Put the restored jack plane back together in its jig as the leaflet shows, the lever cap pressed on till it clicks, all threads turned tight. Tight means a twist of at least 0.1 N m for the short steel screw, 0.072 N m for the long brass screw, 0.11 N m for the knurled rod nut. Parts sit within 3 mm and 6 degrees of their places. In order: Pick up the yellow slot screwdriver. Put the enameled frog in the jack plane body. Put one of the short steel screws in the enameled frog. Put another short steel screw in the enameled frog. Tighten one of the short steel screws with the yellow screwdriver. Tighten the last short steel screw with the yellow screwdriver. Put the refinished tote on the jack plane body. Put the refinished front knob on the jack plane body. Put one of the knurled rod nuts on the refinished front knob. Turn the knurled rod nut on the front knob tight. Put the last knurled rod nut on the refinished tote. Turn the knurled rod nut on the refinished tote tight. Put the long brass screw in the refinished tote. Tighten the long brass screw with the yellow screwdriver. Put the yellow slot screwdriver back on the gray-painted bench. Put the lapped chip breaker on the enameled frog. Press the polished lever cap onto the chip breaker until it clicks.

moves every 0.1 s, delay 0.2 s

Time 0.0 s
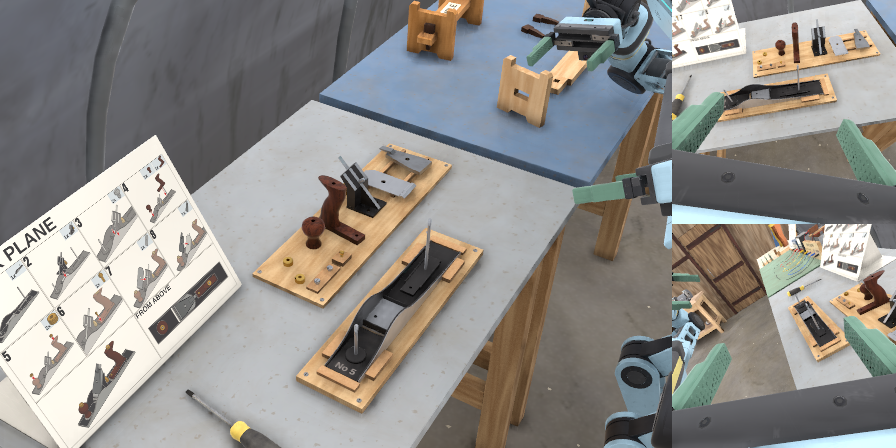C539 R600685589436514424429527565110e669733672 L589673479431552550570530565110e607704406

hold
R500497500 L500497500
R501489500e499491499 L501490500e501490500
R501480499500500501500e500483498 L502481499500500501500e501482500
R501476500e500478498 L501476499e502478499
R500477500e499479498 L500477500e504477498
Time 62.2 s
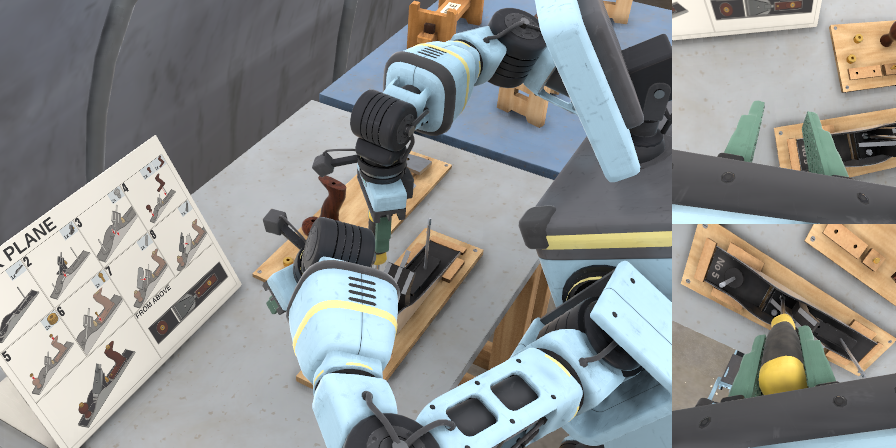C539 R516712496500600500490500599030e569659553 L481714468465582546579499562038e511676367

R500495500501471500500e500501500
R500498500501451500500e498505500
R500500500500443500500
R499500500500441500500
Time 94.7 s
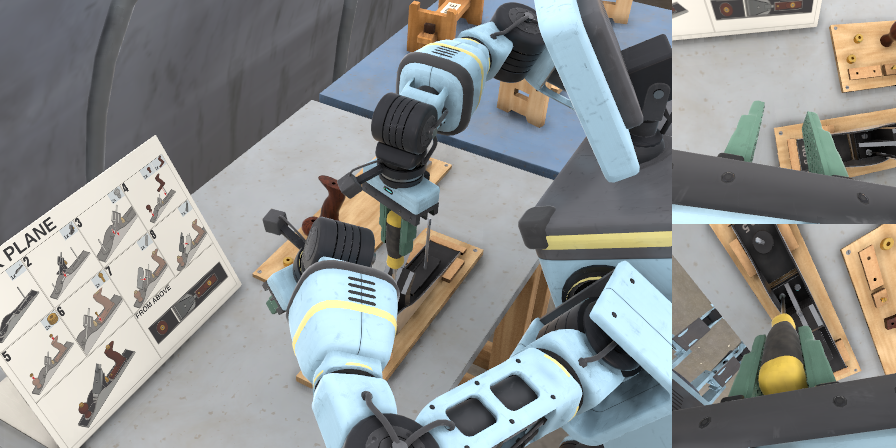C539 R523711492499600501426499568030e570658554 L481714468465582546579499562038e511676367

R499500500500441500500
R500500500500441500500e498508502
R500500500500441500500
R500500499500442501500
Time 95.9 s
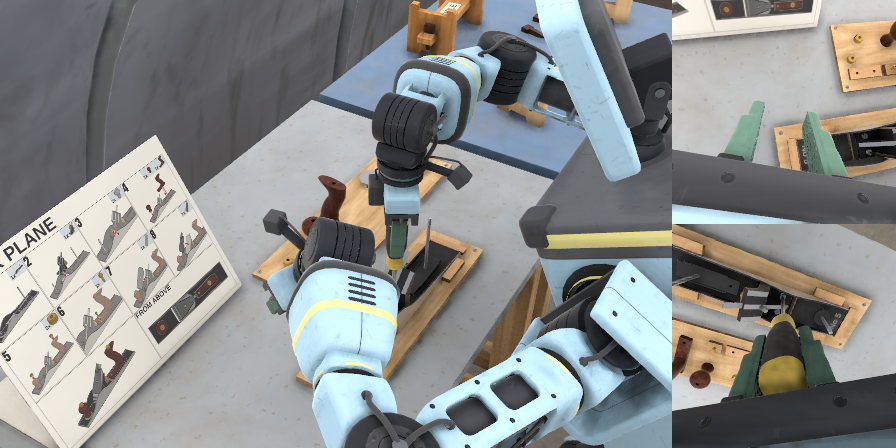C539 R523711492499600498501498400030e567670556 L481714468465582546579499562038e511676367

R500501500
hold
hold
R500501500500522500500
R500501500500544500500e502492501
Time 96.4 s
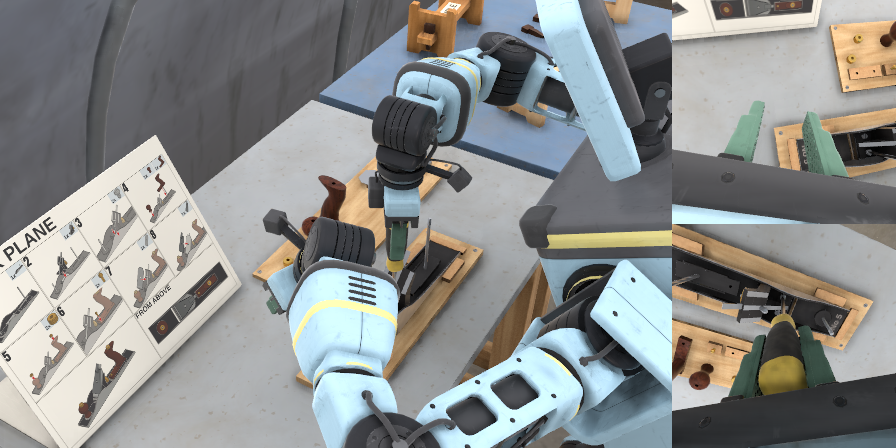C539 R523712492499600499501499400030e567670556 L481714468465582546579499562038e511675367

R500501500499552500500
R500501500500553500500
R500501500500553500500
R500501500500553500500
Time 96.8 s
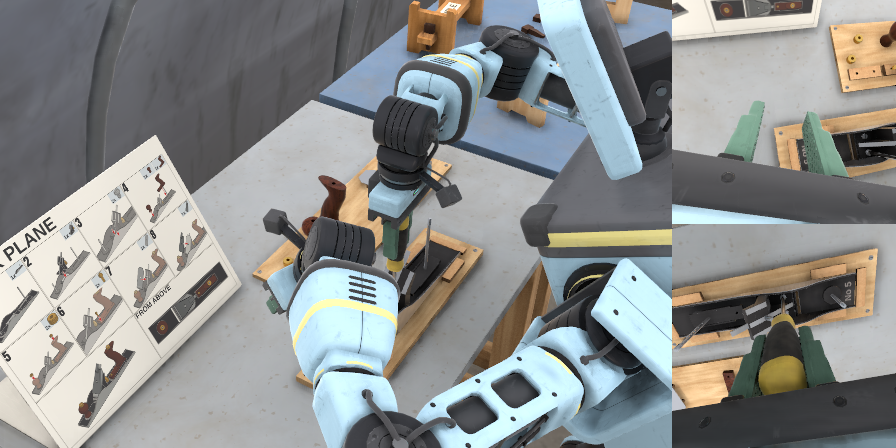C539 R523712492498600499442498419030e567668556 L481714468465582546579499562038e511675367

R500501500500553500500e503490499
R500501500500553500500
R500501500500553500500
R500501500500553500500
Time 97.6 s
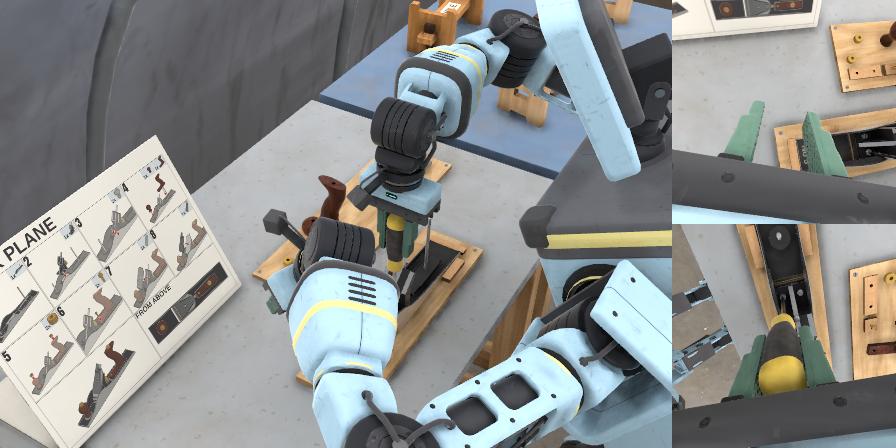C539 R523712492500600501421499562030e569660554 L481714468465582546579499562038e511676367

R500500500500553500500
R500500500500549500500
R500497500
R500495500500498501500
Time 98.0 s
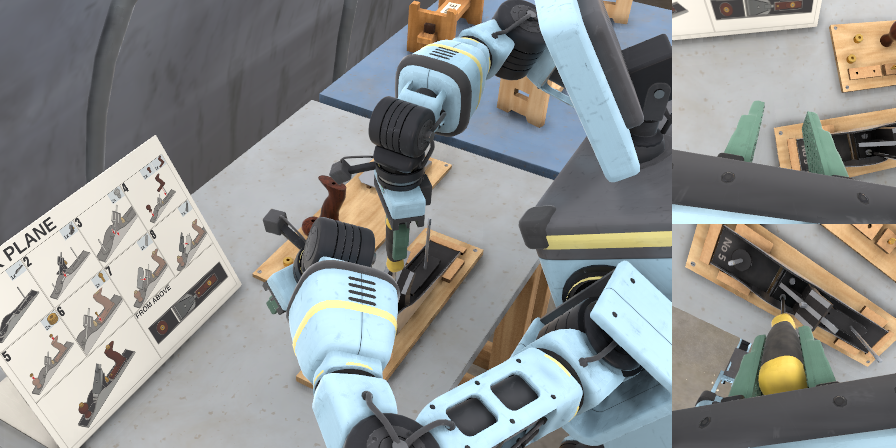C539 R523712492501600500490500599030e570656553 L481714468465582546579499562038e511676367

R500495500500471501500
R500498500501451500500e498507502
R500500500501442500500
R500500500500441500500
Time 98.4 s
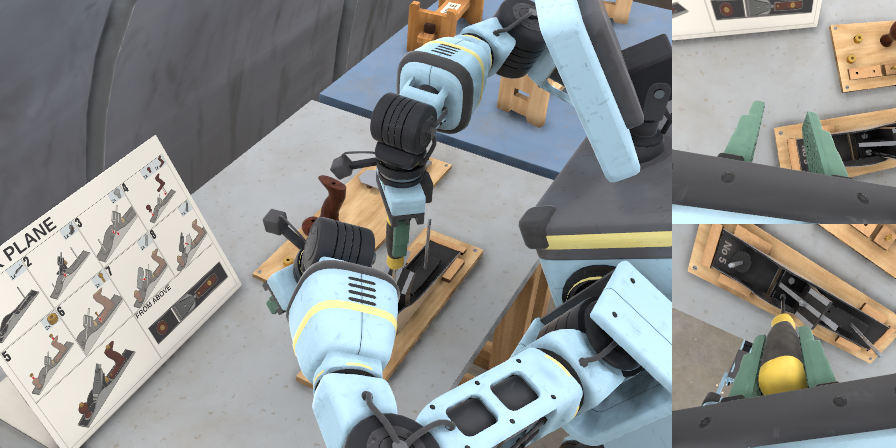C539 R523711492500600500474500596030e571655553 L481714468465582546579499562038e511676367

R500500500500441500500
R499500500500441500500
R500500500500441500500e498509503
R500500500500441500500
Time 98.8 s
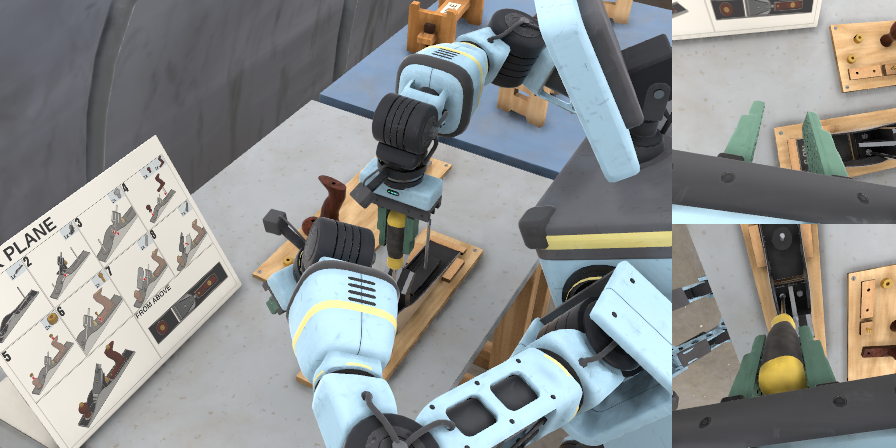C539 R523711492499600501408498539030e569660554 L481714468465582546579499562038e511676367

R500500500501441500500
R500500499500442500500
R500500499500442500500
R500500500500441500500
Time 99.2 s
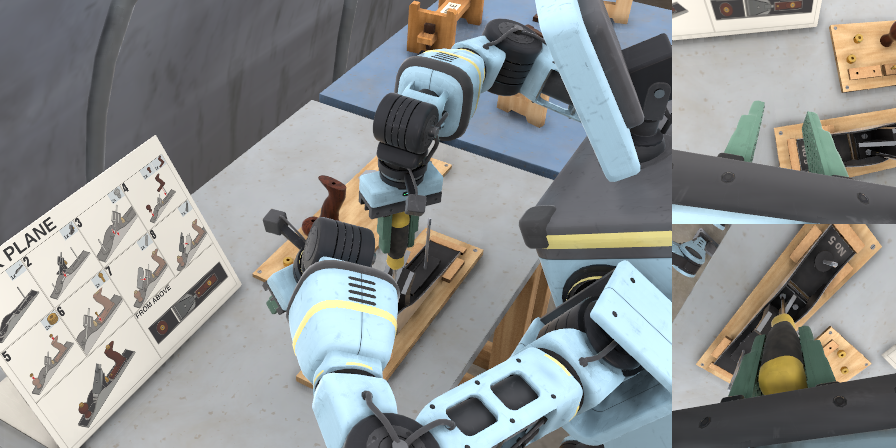C539 R523711492498600500412498453030e568665555 L481714468465582546579499562038e511676367

R500499500500442500500e500505502
R500500500501446500500
R500501500501465501500
R500502499500487500500
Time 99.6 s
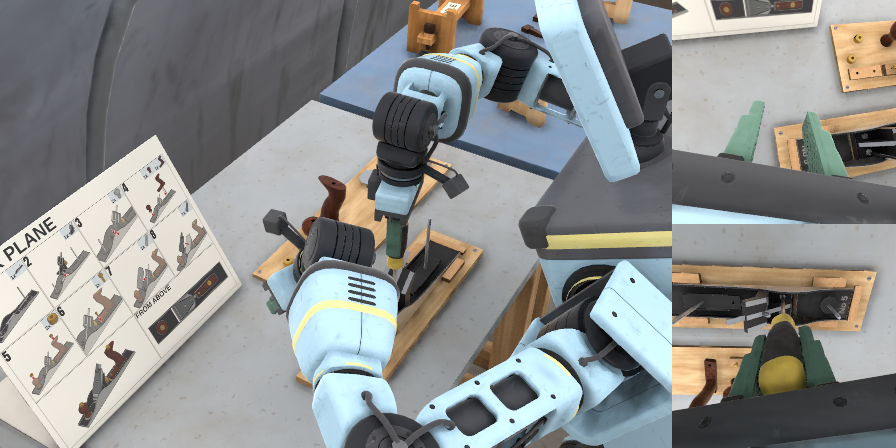C539 R523711492499600498480498402030e567669556 L481714468465582546579499562038e511676367

R500503500
R500504500500500500500
hold
hold
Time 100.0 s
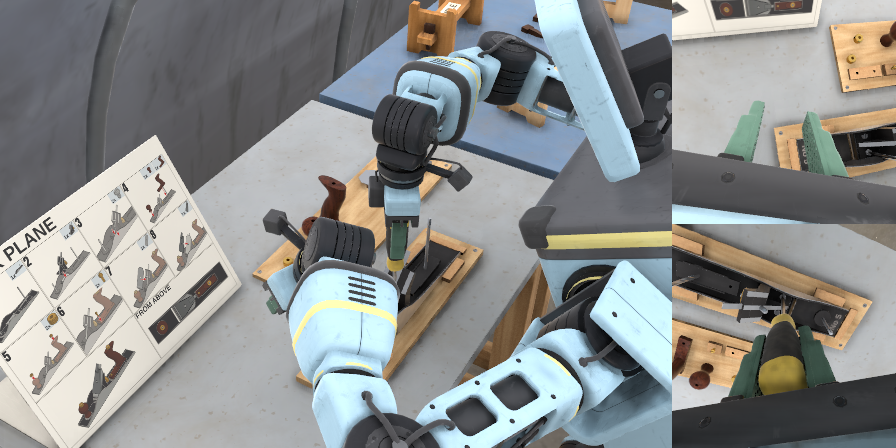C539 R523712492499600499501499400030e567670556 L481714468465582546579499562038e511676367

R499499500
R499497501
hold
R500500500
R500503500
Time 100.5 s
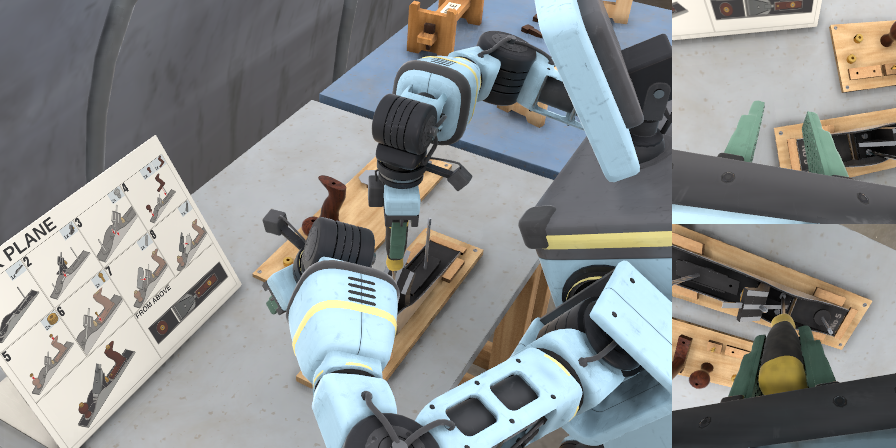C539 R523711492499600499501499400030e567670555 L481714468465582546579499562038e511676367

R500504500
R500503500
hold
hold
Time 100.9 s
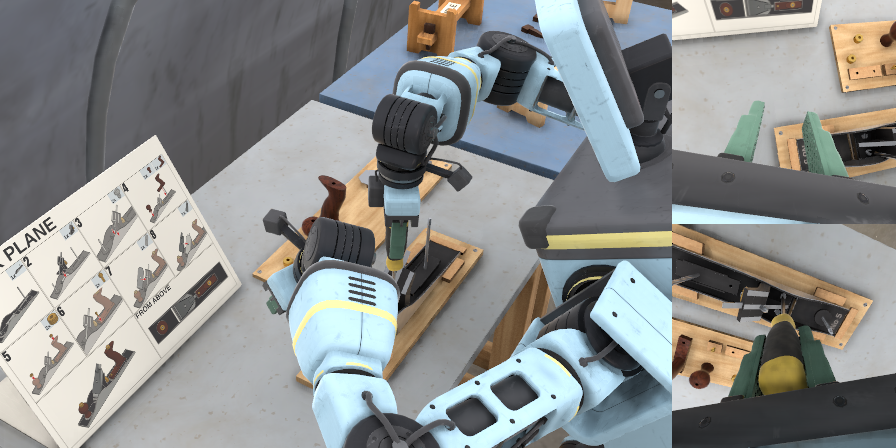C539 R523712492498600499501499400030e567670556 L481714468465582546579499562038e511676367

R500499500
R500497499
hold
R500500500
R500503501
R500504500
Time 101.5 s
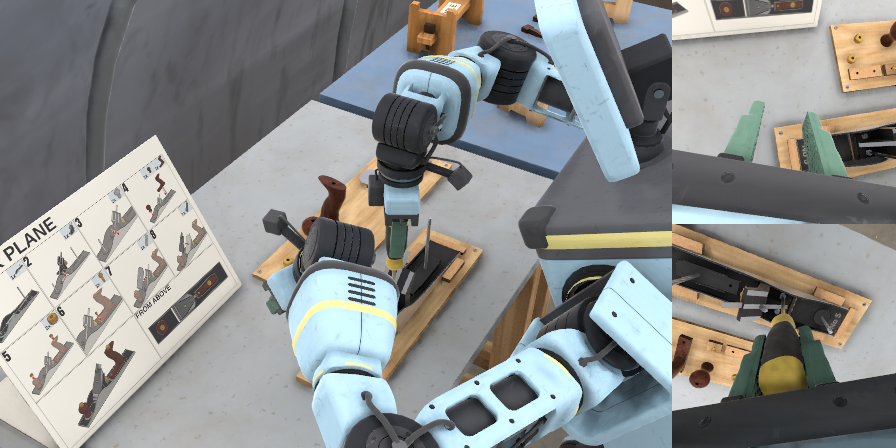C539 R523711492498600499501499400030e567670555 L481714468465582546579499562038e511676367

R500503500
hold
hold
R500501500500522500500
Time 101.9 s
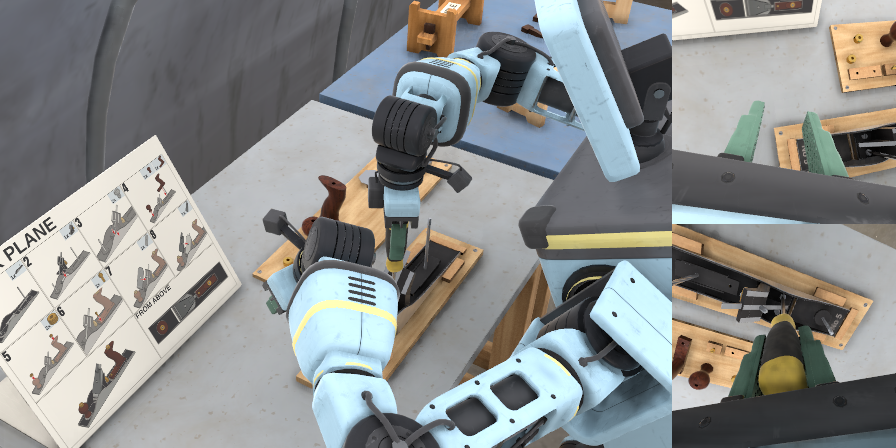C539 R523712492498600499501499400030e567670556 L481714468465582546579499562038e511676367

R500501500500544500500
R500501500500552500500
R500501500499553500500
R500501500499553500500
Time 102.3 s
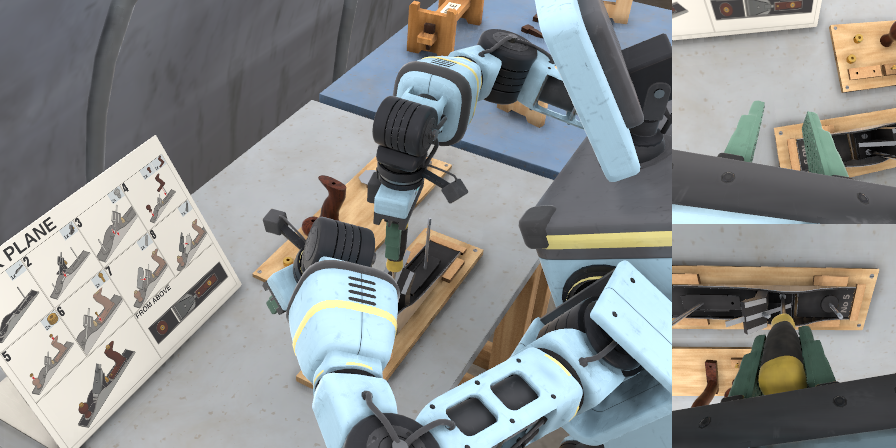C539 R523712492498600499459499409030e567669556 L481714468465582546579499562038e511676367

R500501500499553500500e503490500
R500501500500553500500
R500501500500553500500
R500501500500553500500
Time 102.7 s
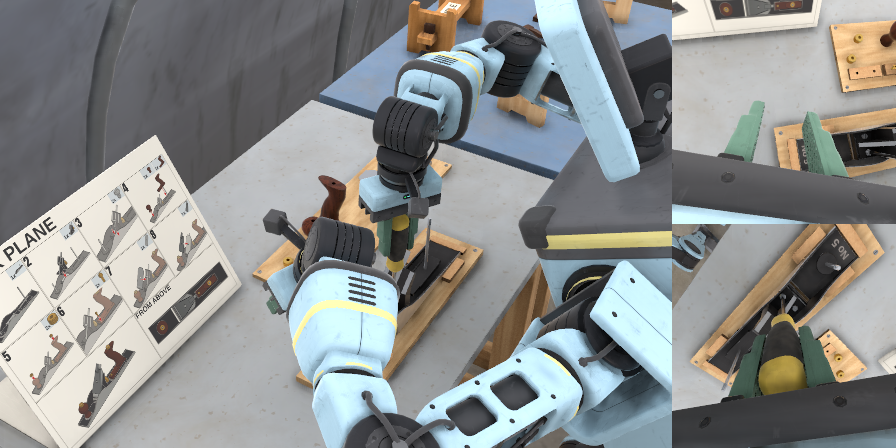C539 R523712492498600500406498466030e568666555 L481714468465582546579499562038e511676367

R500501500499553500500
R500501500500553500500
R500501500500553500500
R500500500500553500500
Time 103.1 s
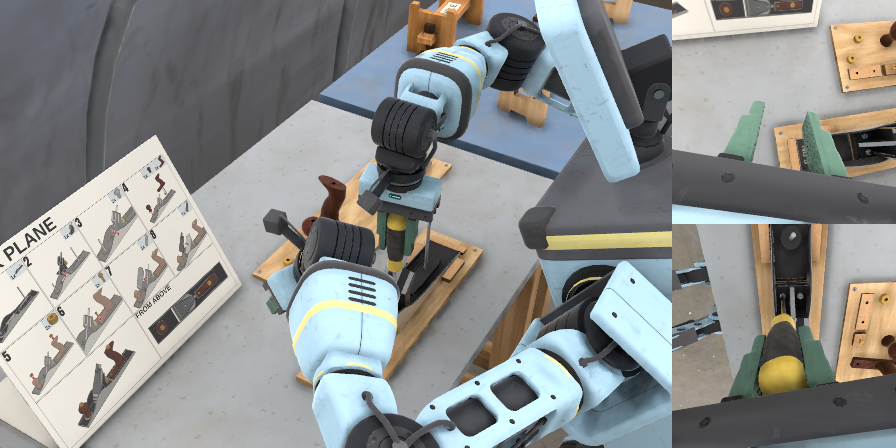C539 R523712492499600501411499545030e569662554 L481714468465582546579499562038e511676367

R500500500500553500500e504487497
R500500500500553500500
R500500500500548501500
R500497500
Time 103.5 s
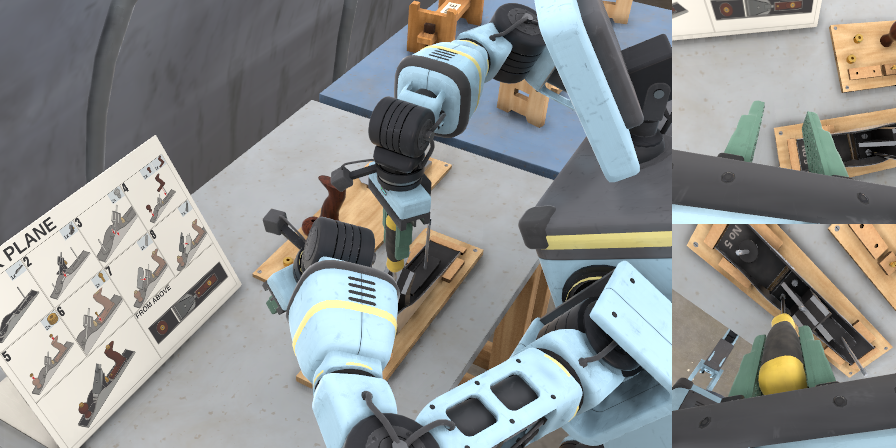C539 R523712492501600500471500596030e570658553 L481714468465582546579499562038e511676367

R499495500500498500500
R500495500501470500500
R500498500501450500500
R500500500500443500500
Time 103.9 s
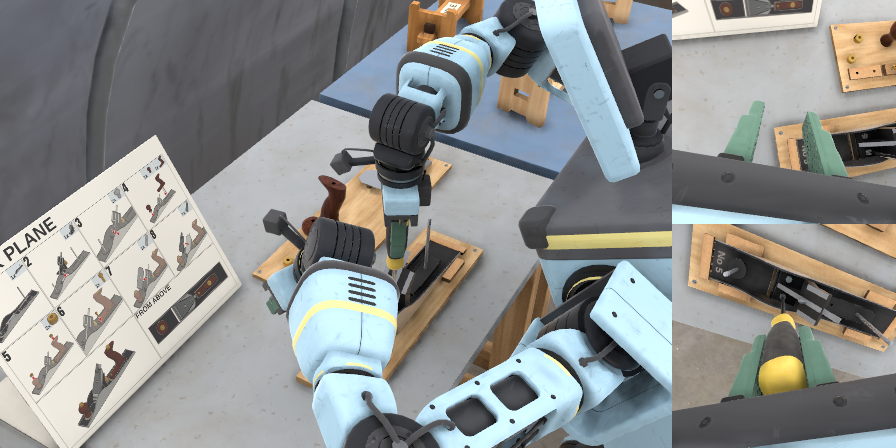C539 R523711492501600500492500600030e571655553 L481714468465582546579499562038e511676367

R500500500500442500500
R499500500500442501500e497509502
R500500500500442500500
R500500500500441500500
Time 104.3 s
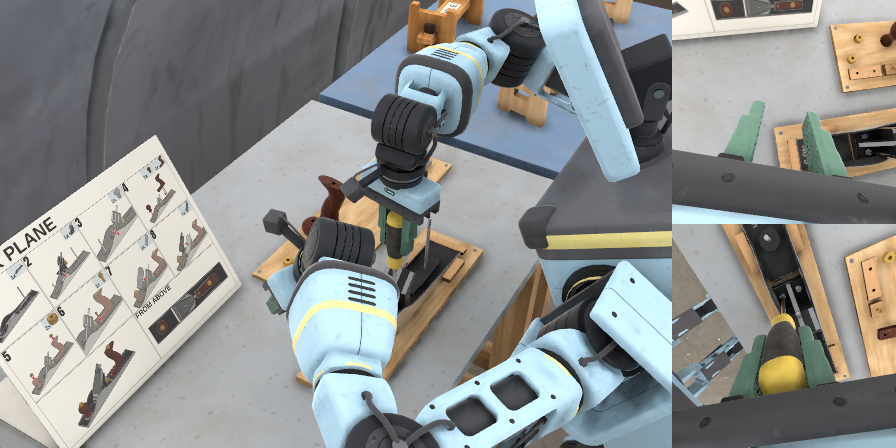C539 R523711492499600501419499559030e569660554 L481714468465582546579499562038e511676367

R500500500500440500500
R500500499500441500500
R500500499500441500500e499505501
R500500500501442500500
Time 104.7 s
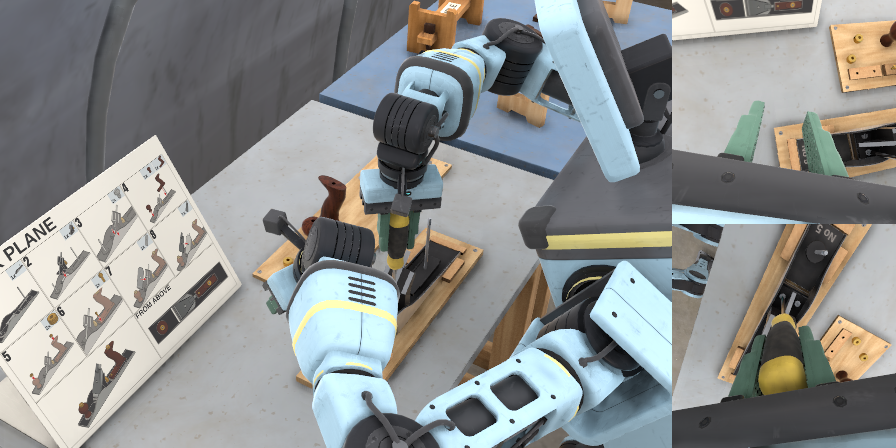C539 R523711492498600500404498473030e568665555 L481714468465582546579499562038e511676367

R500500500501441500500
R500500499500442500500
R500500500500446500500
R500501500500466500500
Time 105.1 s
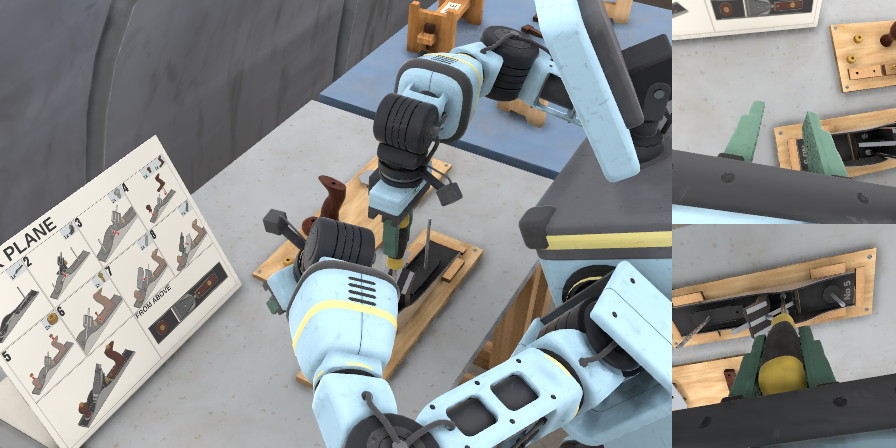C539 R523711492498600499460498408030e567668555 L481714468465582546579499562038e511676367

R500501500500487500500
R500503500
R500504500
R500503500500500500500
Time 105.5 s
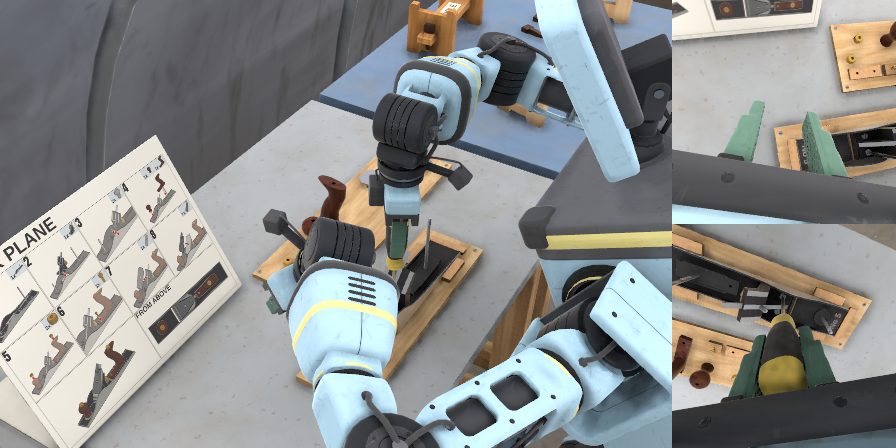C539 R523711492498600498501498400030e567670556 L481714468465582546579499562038e511676367

hold
hold
R500501500500522500500
R500501500500545500500
R500501500500552500500
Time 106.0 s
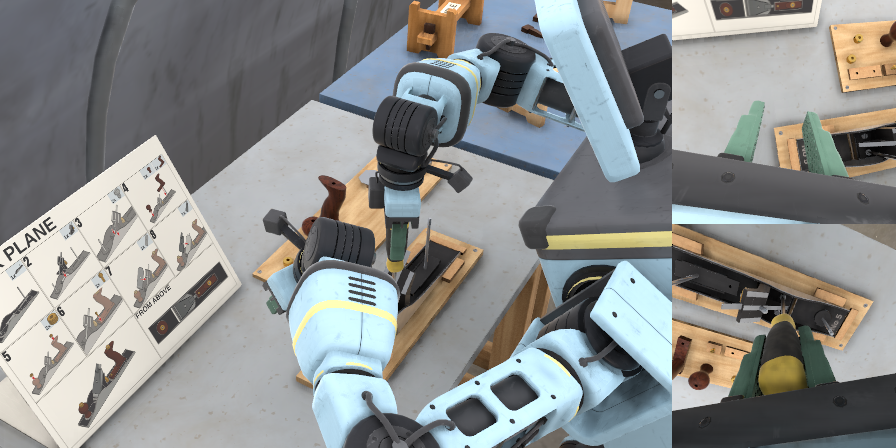C539 R523712492498600499501499400030e567671556 L481714468465582546579499562038e511676367

R500501500500552500500
R500501500499553500500
R500501500499553500500e502491499
R500501500500553500500
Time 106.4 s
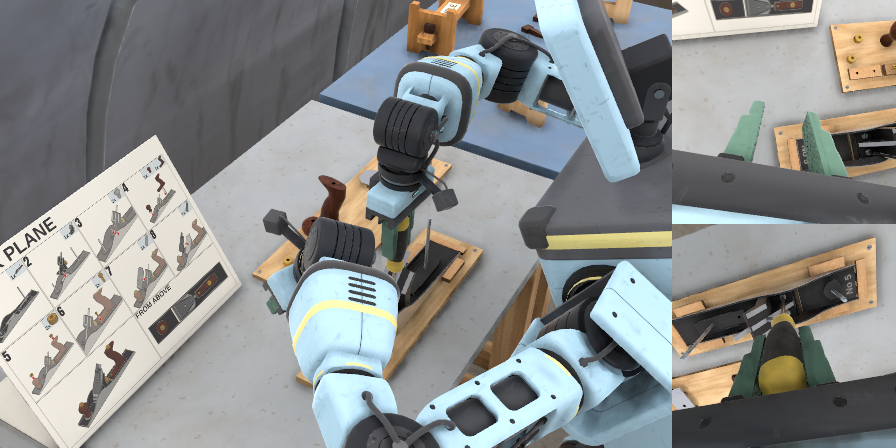C539 R523712492498600500434498425030e567669555 L481714468465582546579499562038e511676367

R500501500500553500500
R500501500500553500500
R500501500499553500500
R500501500500553500500
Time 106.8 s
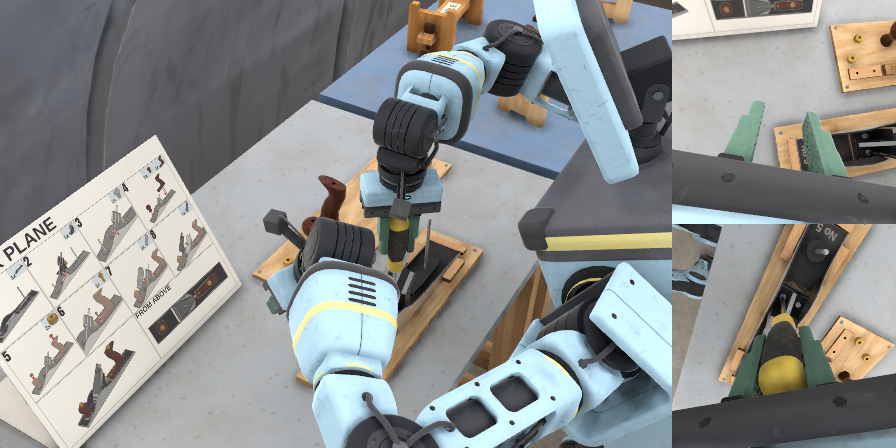C539 R523712492498600501400498496030e568665555 L481714468465582546579499562038e511676367

R500501500500553500500
R500501500500553500500e504487498
R500501500500553500500
R500501500500552500500
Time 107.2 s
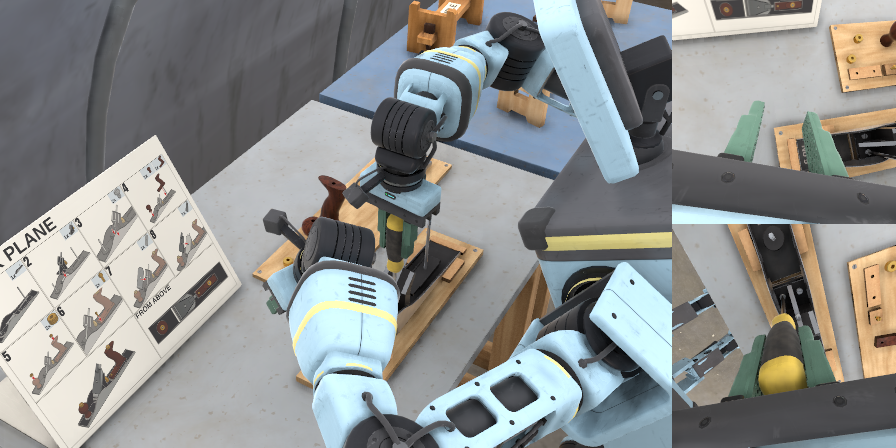C539 R523712492500600501428499569030e569661554 L481714468465582546579499562038e511676367

R500500500500549500500
R500497500
R500495500500498500500
R500495500500470500500
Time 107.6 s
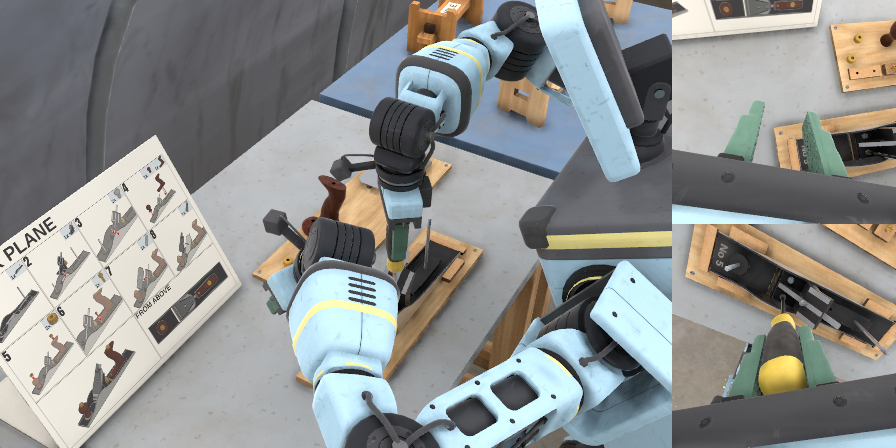C539 R523712492501600500498500600030e570656553 L481714468465582546579499562038e511676367

R500498500500451500500
R499500500500443501500
R500500500500442501500
R500500500500441500500
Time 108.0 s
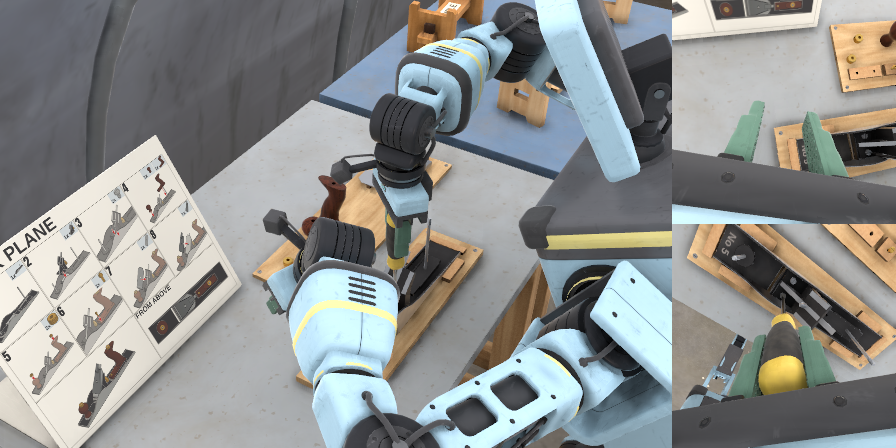C539 R523711492500600500462500593030e570658553 L481714468465582546579499562038e511676367

R500500500501441500500e498507501
R499500500501441500500
R500499500500442500500
R500500499500441500500
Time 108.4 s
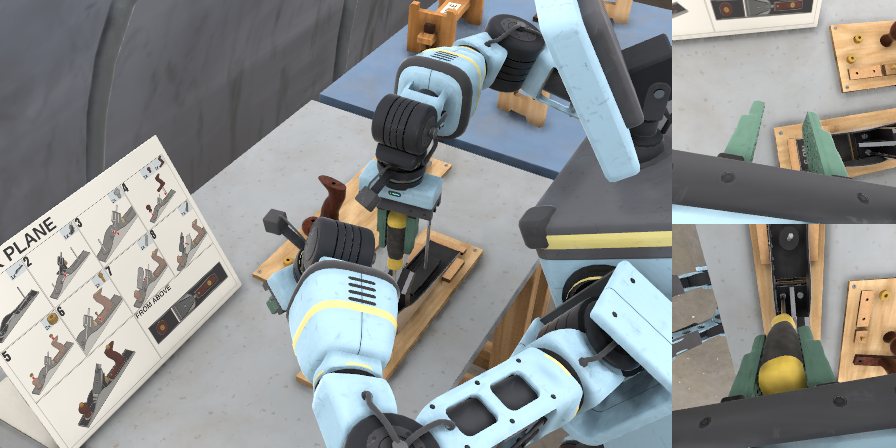C539 R523711492499600501404499529030e569663555 L481714468465582546579499562038e511676367

R500500500500441500500
R500500500500441500500
R500500500500442500500
R500500499501442500500e499505500
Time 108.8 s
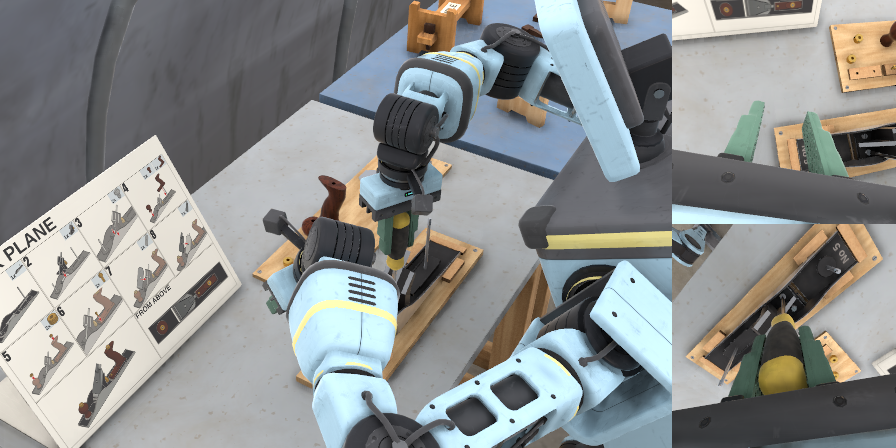C539 R523711492498600500418498443030e567667555 L481714468465582546579499562038e511676367

R500500499501446500500
R500500500500465500500
R500502500
R500504500500498500500
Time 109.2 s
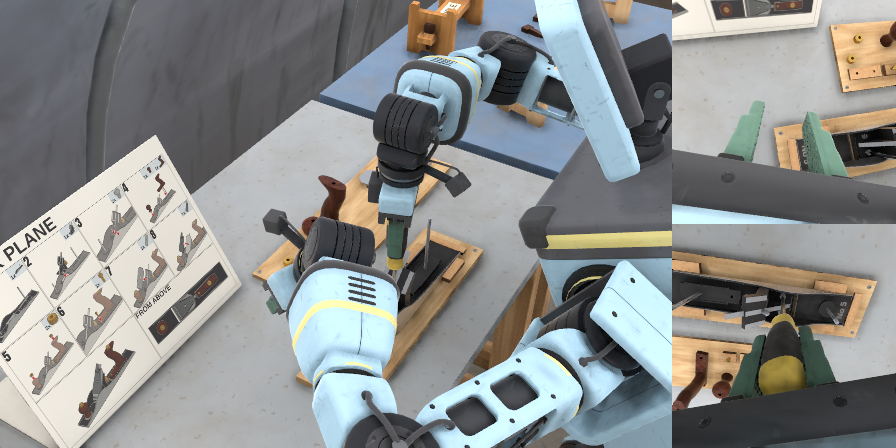C539 R523711492498600499490499401030e567670555 L481714468465582546579499562038e511676367

R500504500
R500503500
hold
hold
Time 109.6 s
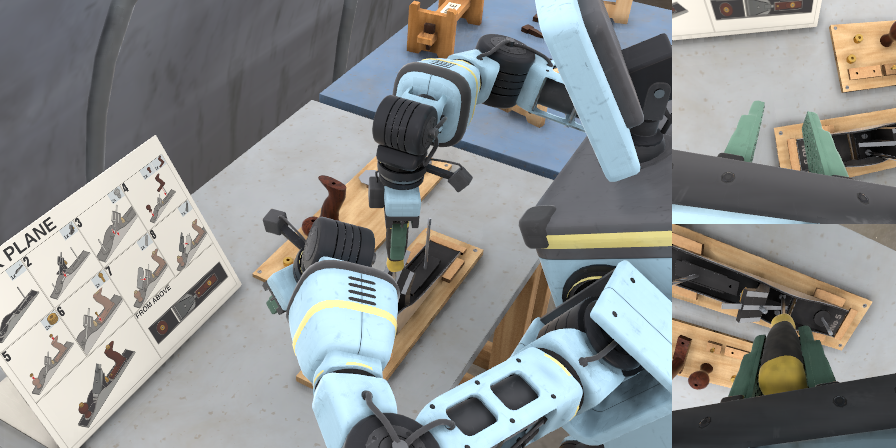C539 R523712492498600499501499400030e567671556 L481714468465582546579499562038e511676367

R500500501
R500497501
hold
R500500500
R500503500
R500504500
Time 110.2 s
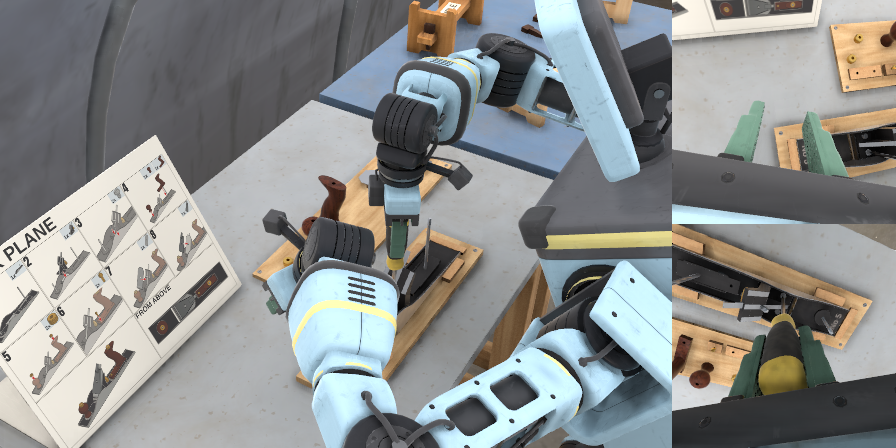C539 R523711492499600498501499400030e567671556 L481714468465582546579499562038e511676367

R500503500
hold
hold
R500501500500522500500
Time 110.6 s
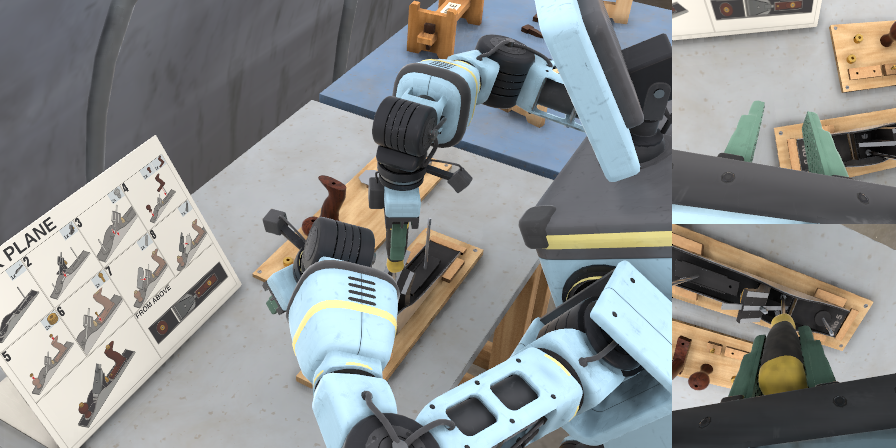C539 R523712492498600498501498400030e567672556 L481714468465582546579499562038e511676367

R499501500500545500500
R499501500500552500500
R500501500500552500500
R500501500500553501500
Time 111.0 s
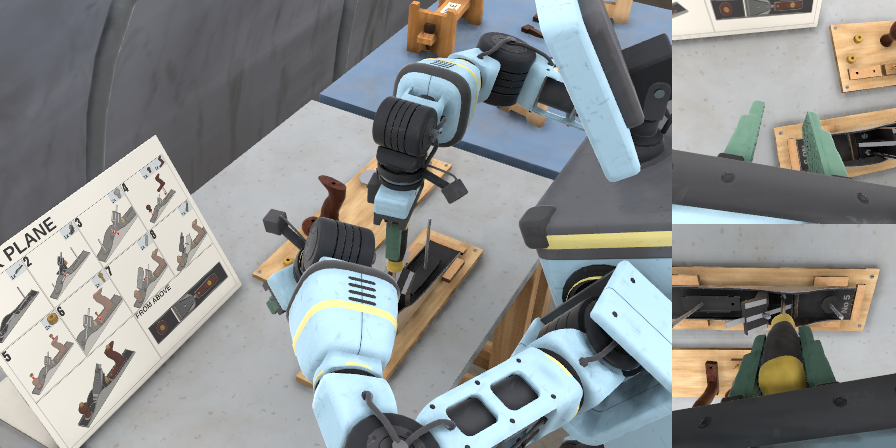C539 R523712492499600499459498409030e567671556 L481714468465582546579499562038e511676367

R500501500500553500500e503490500
R499501501500553500500
R500501501500553500500
R500501500500553500500
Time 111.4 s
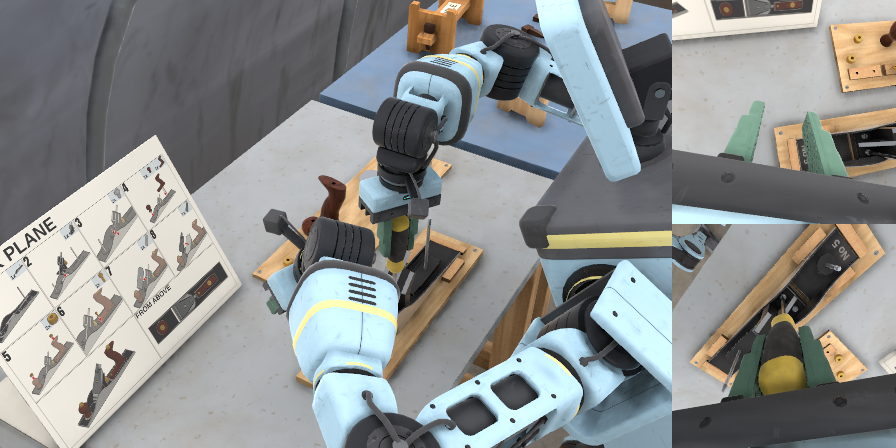C539 R523712492499600500406499466030e567667555 L481714468465582546579499562038e511676367

R500501500500553500500
R500501500500553500500
R500501500500553500500
R500501500500553500500
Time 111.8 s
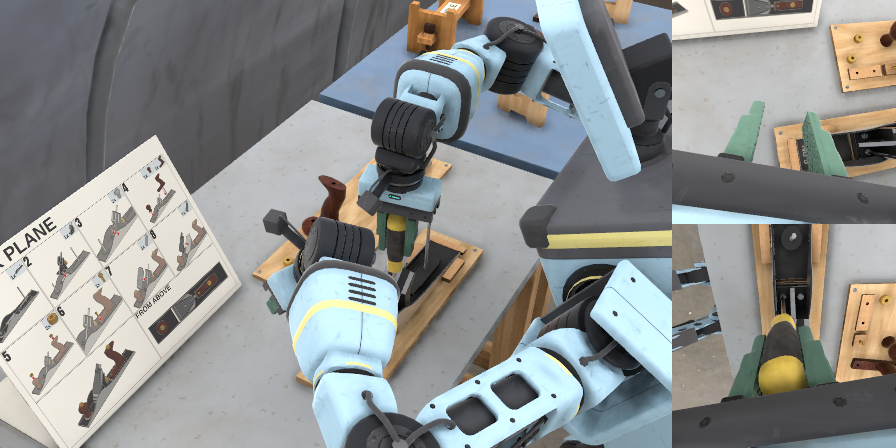C539 R523712492499600500411499545030e568664555 L481714468465582546579499562038e511676367

R500501500500553500500e504488498
R500501500500553500500
R500500500500549500500
R500497500
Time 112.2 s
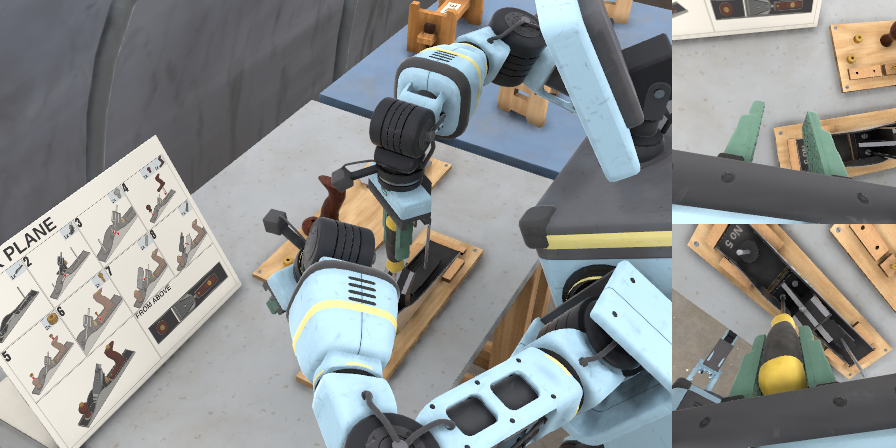C539 R523712492500600500470500596030e569660554 L481714468465582546579499562038e511676367

R500495500501498500500
R500495500501471500500
R500498500500451500500
R499500500500442500500
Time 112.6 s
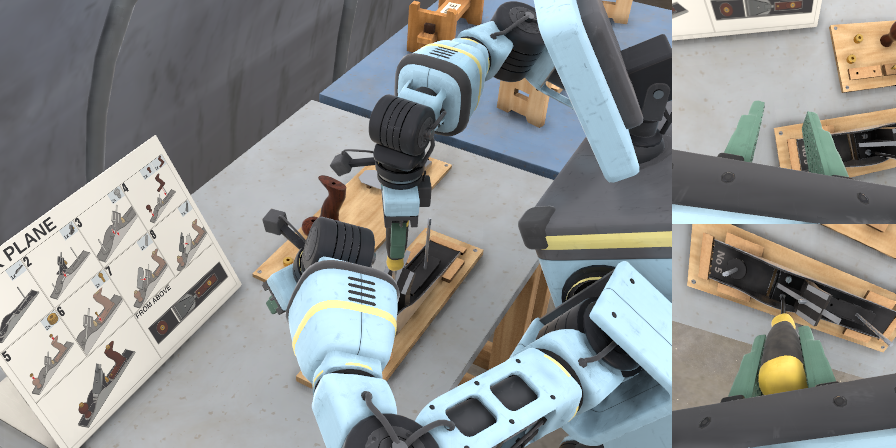C539 R523711492500600501492499600030e570657553 L481714468465582546579499562038e511676367

R499500500500442501500
R500500500500442501500
R500500500500442500500e499507503
R500500500501441500500
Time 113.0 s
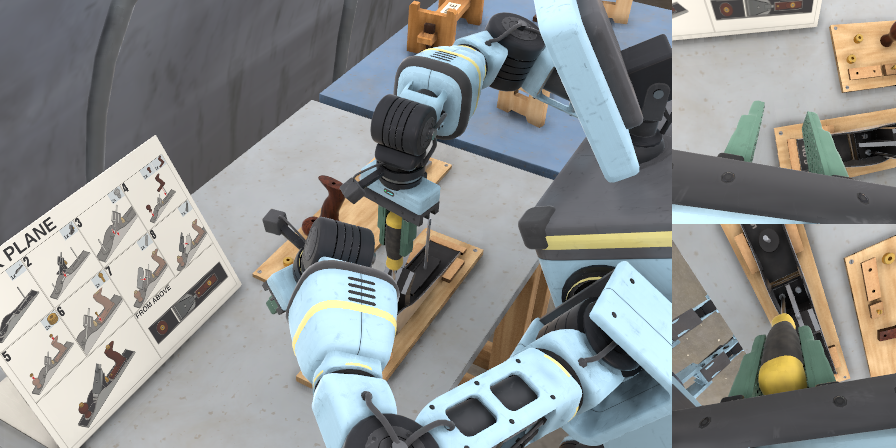C539 R523711492499600501419499559030e569662554 L481714468465582546579499562038e511676367

R500499499500441500500
R500500499500441500500
R500500500501441500500
R500500500501441500500
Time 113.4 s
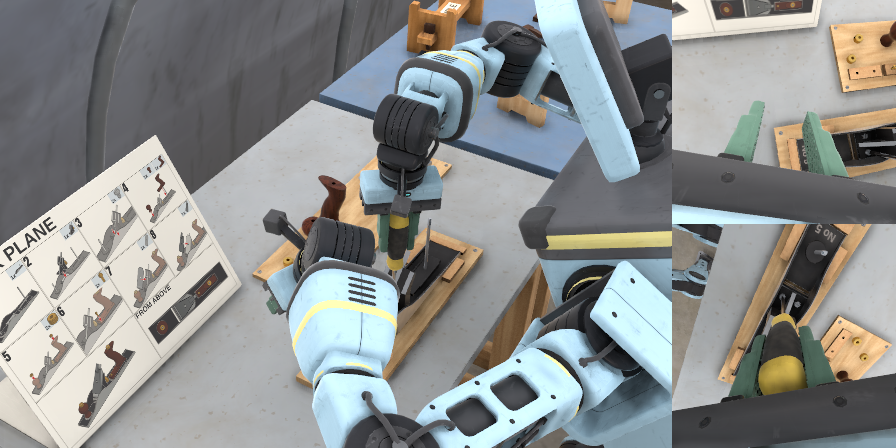C539 R523711492498600500403498474030e568666555 L481714468465582546579499562038e511676367

R500500500500441500500
R500500500500442500500
R500500500501446500500
R500501499501465500500e499500498
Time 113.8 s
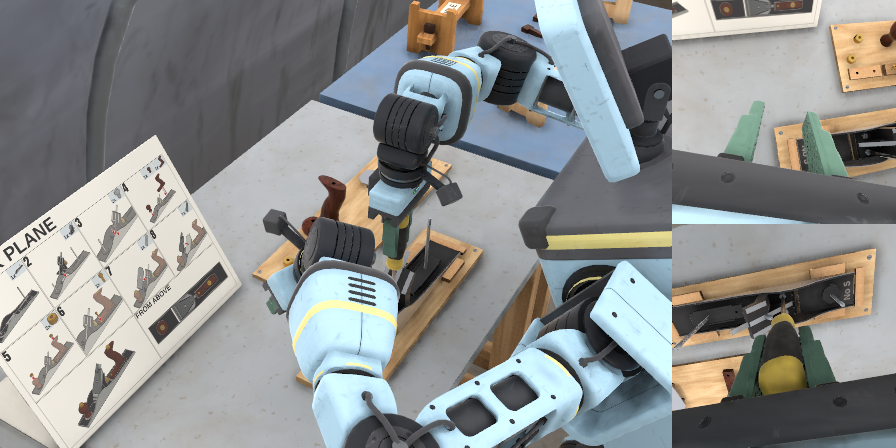C539 R523711492498600499460498408030e567670556 L481714468465582546579499562038e511676367

R500502499500488500500
R500503500
R500504501
R500503501500500500500
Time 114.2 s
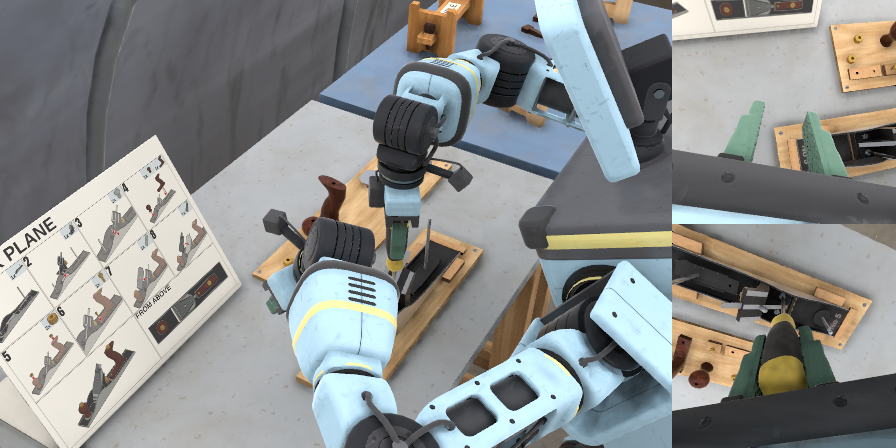C539 R523712492498600499501499400030e567671555 L481714468465582546579499562038e511676367

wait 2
R500500500
R500497500
hold
R500500500
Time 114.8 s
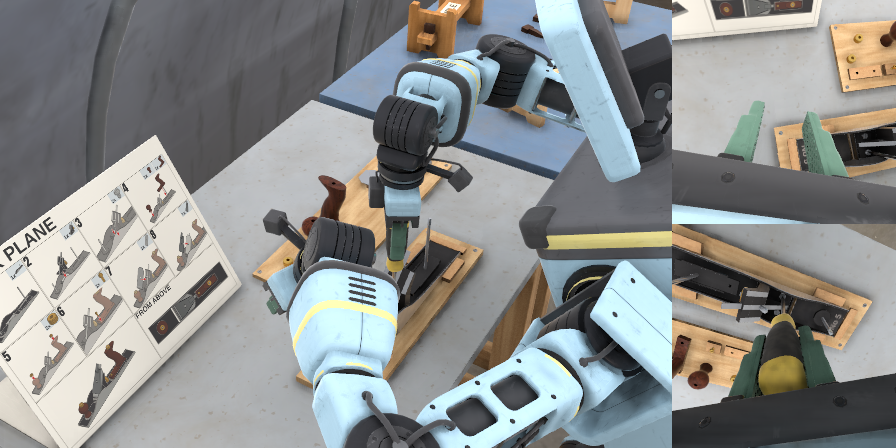C539 R523712492498600498501498400030e567671556 L481714468465582546579499562038e511676367

R500503500
R500504501
R500503501
R500501500
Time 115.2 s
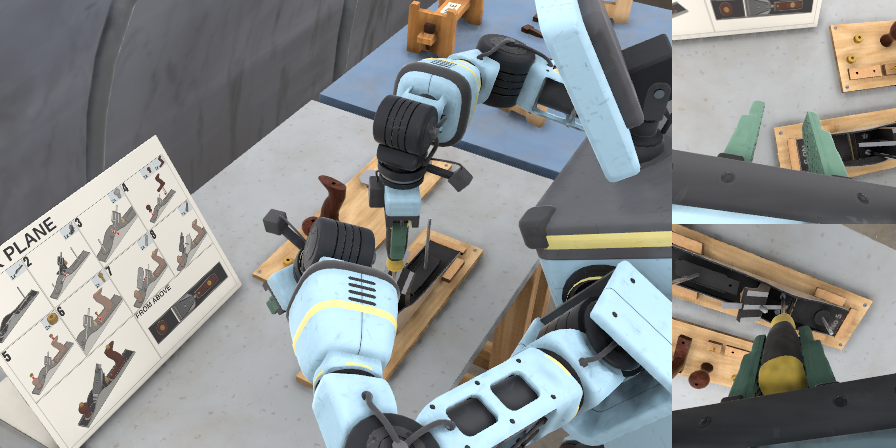C539 R523712492498600499501499400030e567671556 L481714468465582546579499562038e511676367

hold
hold
R500501500500522500500
R500501500500545500500
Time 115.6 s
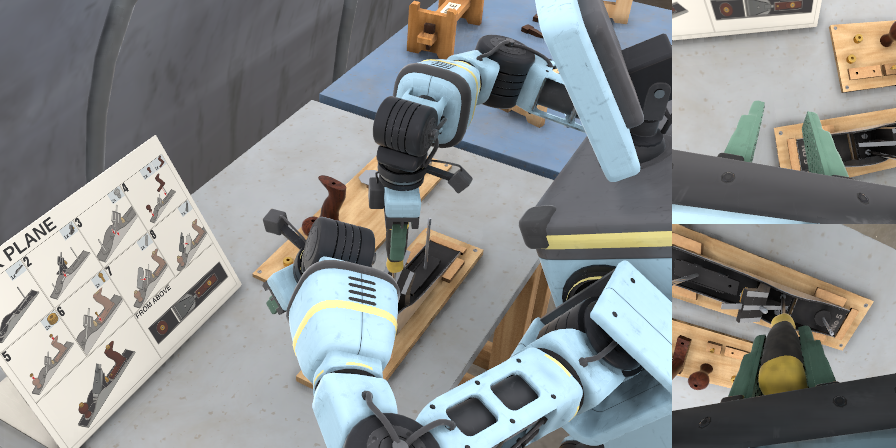C539 R523712492498600498501498400030e567672556 L481714468465582546579499562038e511676367

R500501500500552500500
R500501500500553500500
R500501501500553500500
R500501501499553500500
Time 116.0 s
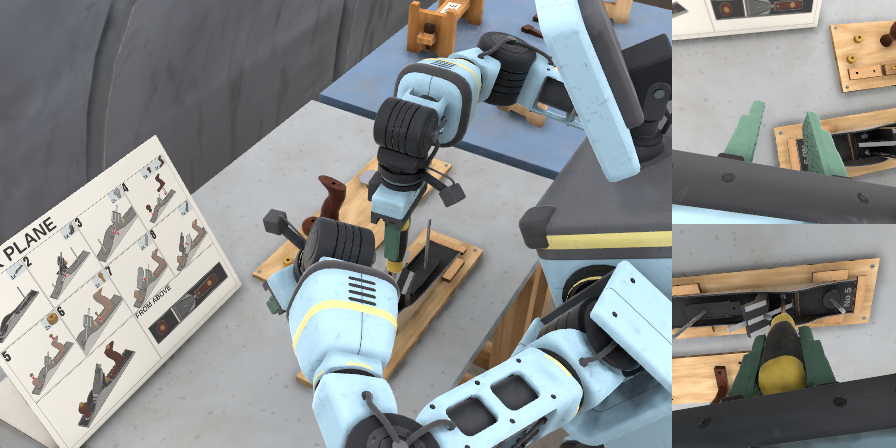C539 R523712492498600499450498413030e567670556 L481714468465582546579499562038e511676367

R500501501500553500500
R500501500500553500500
R500501500500552500500
R499501500500552500500e502489497
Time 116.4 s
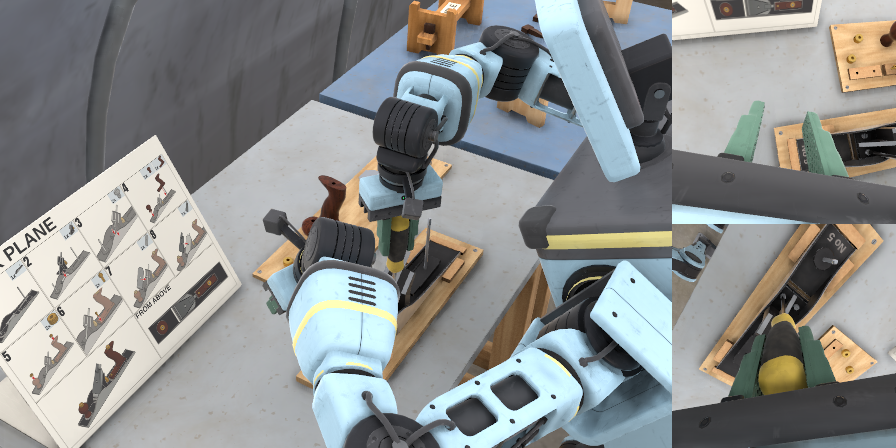C539 R523713492498600500403498477030e567667555 L481714468465582546579499562038e511676367

R499501500500553500500
R500501500500554500500
R500501500500553501500
R500500500500553501500
